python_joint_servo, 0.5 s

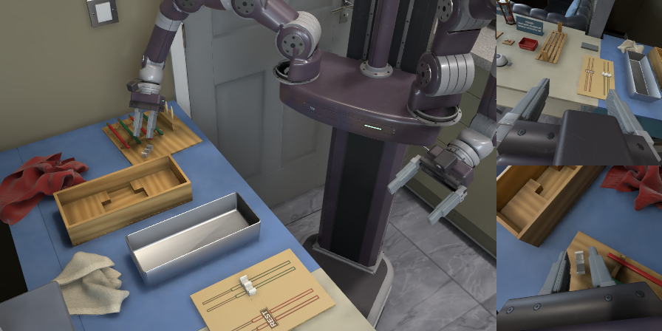R joints 78 55 25 73 57 47 37, 283 -587 83, 60 17 -78, 28 -96 0, 32. L joints 42 2 43 131 -70 -61 5, 382 230 277, 79 -39 -47, -44 -90 2, 94. Torso joints 801. Base. Camera 1156 295 971, -66 -38 -65, -50 86 0
right.servo_j([1.368, 0.966, 0.441, 1.272, 1.003, 0.823, 0.646])
right.gripper.move(0.032)
left.servo_j([0.731, 0.040, 0.756, 2.285, -1.225, -1.063, 0.085])
left.gripper.move(0.094)
torso.move(0.801)
base.move(0.000, 0.000, 0.000)

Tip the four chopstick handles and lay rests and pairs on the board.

right.servo_j([1.356, 0.985, 0.484, 1.269, 1.105, 0.767, 0.598])
